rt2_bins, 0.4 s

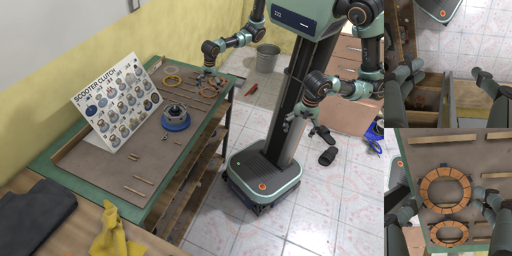R 320 -282 54, 1 -1 -100, 47 -88 1, 83, tips 0 -50 145, 12 49 147, -12 49 147. L 288 277 159, 0 0 -100, -51 86 -1, 78, tips 0 48 145, 12 -47 147, -12 -47 147. Base. Camera 1068 651 940, -39 -58 -71, -82 57 -1

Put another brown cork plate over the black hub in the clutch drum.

0 127 128 122 128 128 128 86 128 128 128 128 128 128 128 128 128 128 128 128 128 128 128 96 128 128 128 128 128 128 128 128 128 128 128 128
